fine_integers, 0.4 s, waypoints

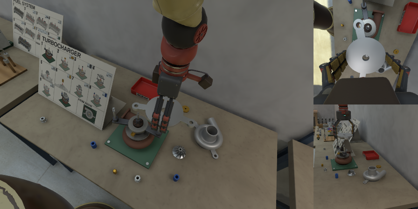R 418 -353 261, 1 1 -100, 97 -23 0, 116. Base. Camera 115 -308 672, 63 -4 -78, 5 -99 9
41829,-35263,26147,-24568,-19536,-144,11603,0,0,0

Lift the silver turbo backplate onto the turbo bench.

36564,-48212,19772,-24639,-19540,-31,10673,15,-16,0
